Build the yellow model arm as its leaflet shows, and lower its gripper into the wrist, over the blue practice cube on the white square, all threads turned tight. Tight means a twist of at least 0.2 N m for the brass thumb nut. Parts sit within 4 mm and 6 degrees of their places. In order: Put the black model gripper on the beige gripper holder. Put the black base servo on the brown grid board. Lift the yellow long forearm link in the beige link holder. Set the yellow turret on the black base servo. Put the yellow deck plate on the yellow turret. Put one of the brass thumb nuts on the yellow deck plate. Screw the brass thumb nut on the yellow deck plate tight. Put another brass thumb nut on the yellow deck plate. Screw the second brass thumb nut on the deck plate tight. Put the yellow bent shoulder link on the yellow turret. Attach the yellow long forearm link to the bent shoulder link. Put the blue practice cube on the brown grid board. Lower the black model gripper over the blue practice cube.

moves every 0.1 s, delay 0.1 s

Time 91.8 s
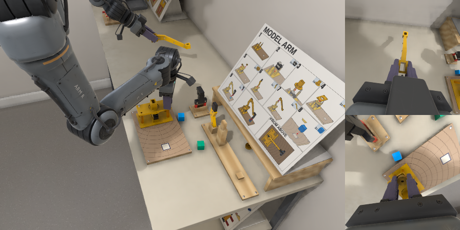C545 R497678441501600501467501406025e452617362 L482655528573567513518500402022e395548548

R500500500500552501500
R500500500500552500500
R500500500500552500500
R500500500500553501500
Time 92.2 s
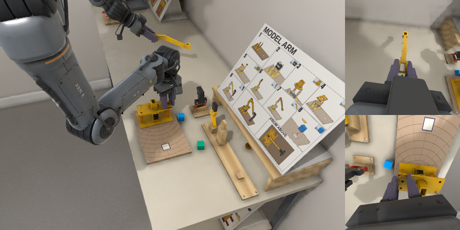C545 R497678441501600500409501459025e452617362 L482655528573567513518500402022e395548548

R500500500500552501500
R500500500500552500500e500498510
R500500500500552500500
R500500500501552501500
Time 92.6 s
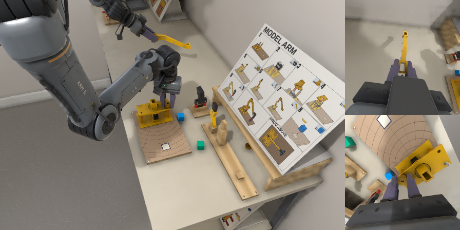C545 R497678441501600500408501539025e452616366 L482655528573567513518500402022e395548548

R500500500501548500510
R500500500500529500509
R500500500500510501500
hold
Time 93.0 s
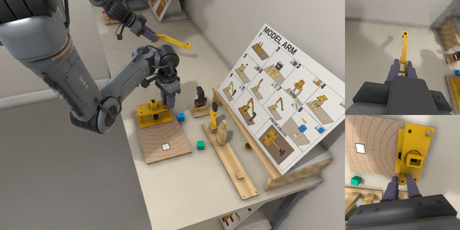C545 R497678441501600500443500582026e452615369 L482655528573567513518500402022e395548548

hold
hold
R500500500500496500500
R500500500500477500500
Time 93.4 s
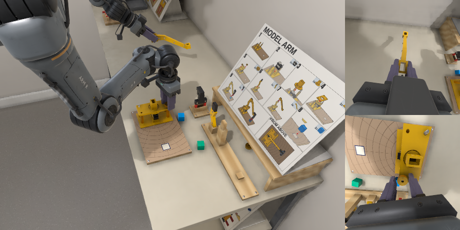C545 R497678441500600500443500582034e452615369 L482655528573567513518500402022e395548548

R500500500500457500500
R500500499500449500500
R500500500500448500500
R500500500500448500500
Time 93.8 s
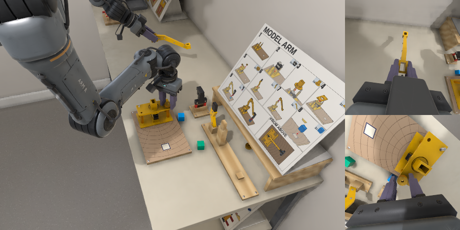C545 R497678440500600500405500531034e452617365 L482655528573567513518500402022e395548548

R500500500501448500500
R500500500501448500500
R500500500500448500500
R500500500500448500500
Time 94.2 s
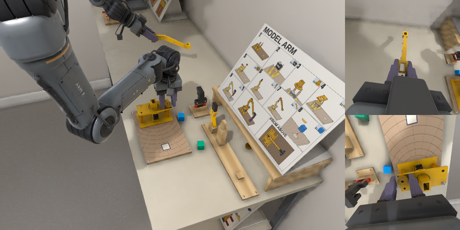C545 R497678440500600500412500452034e452617362 L482655528573567513518500402022e395548548

R500500500500448500500
R500500500500448500500
R500500500500448500500
R500500501501448500500
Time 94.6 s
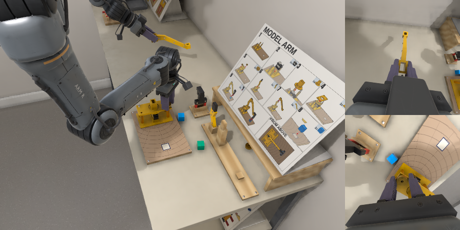C545 R497678440500600500475500403034e453617362 L482655528573567513518500402022e395548548

R500500501500448500500e501500502
R500500500500448500500
R500500500500448500500
R501500500500448500500
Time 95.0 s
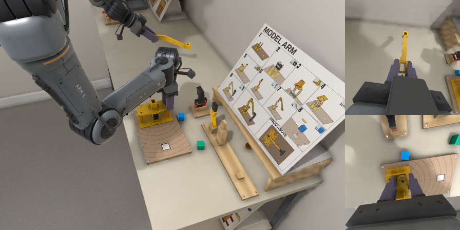C545 R497678441500600500553500415034e454617363 L482655528573567513518500402022e395548548

R500500500500451500500
R500500500500470500500
R500500500
hold
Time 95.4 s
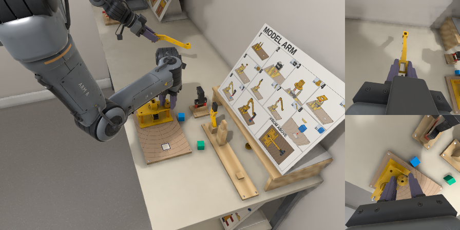C545 R497678440501600500591499458034e457616364 L482655528573567513518500402022e395548548

R499500500500500501466
R500500500
hold
hold
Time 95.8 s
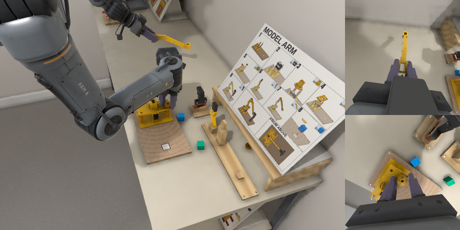C545 R497678440500600500591500458034e456616365 L482655528573567513518500402022e395548548

hold
hold
hold
hold
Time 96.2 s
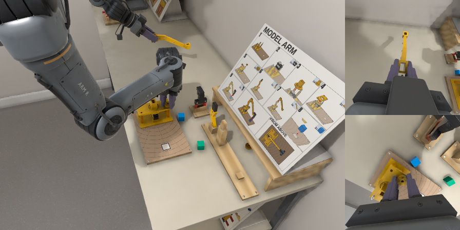C545 R497678440500600500591500458025e456616365 L482655528573567513518500402022e395548548

R500500500500523500500
R500500500500546500500
R500500500500552500500
R500500500500553500500
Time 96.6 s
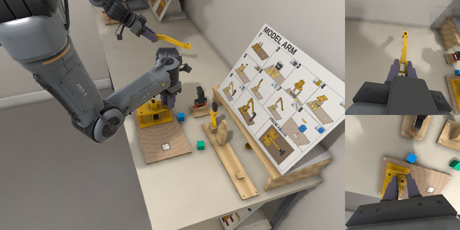C545 R497678441500600500555500417025e454617363 L482655528573567513518500402022e395548548

R500500500500553500500
R500500500500552500500
R500500500500552500500
R500500500500552500500
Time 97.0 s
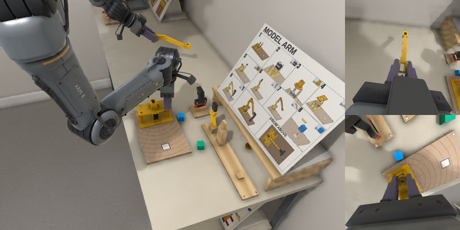C545 R497678441500600500477501403025e452617362 L482655528573567513518500402022e395548548

R500500500500552500500
R500500500500553501500
R500500500500552501500
R500500500500552500500
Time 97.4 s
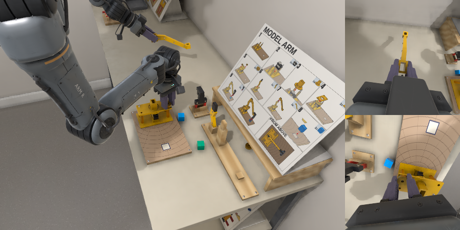C545 R497678441500600500413500450025e452617362 L482655528573567513518500402022e395548548

R500500500500552500500
R500500499500552500500
R500500499500552500500e500498511
R500500499500552500500
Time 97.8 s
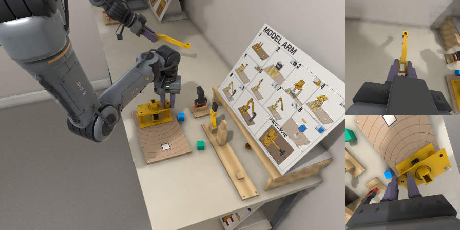C545 R497678441501600500404500529025e452617365 L482655528573567513518500402022e395548548

R500500500501552501500
R500500500501549501510
R500500500500530500509
R500500500500509500500
